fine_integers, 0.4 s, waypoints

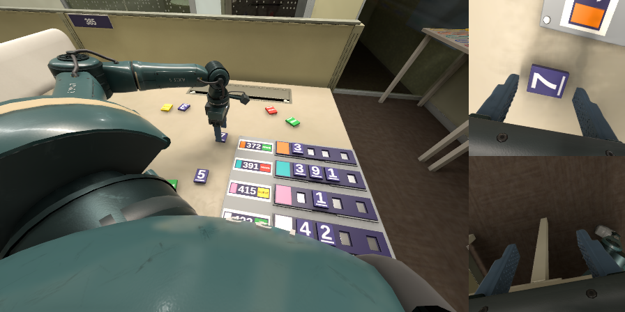R 551 -296 111, 1 -1 -100, -85 -53 0, 72. L 410 411 39, 1 0 -100, -86 -52 -1, 68. Base. Head 42 49. Camera 87 52 457, 48 44 -76, 67 -74 0
55085,-29604,11071,27454,-15224,115,7165,40998,41147,3874,-27357,15407,-127,6770,0,0,0,7361,8635

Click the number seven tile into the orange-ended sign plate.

55104,-29584,11041,27453,-15222,114,7165,41027,41207,1947,-27307,15500,-129,6770,3,4,-4,7338,8628
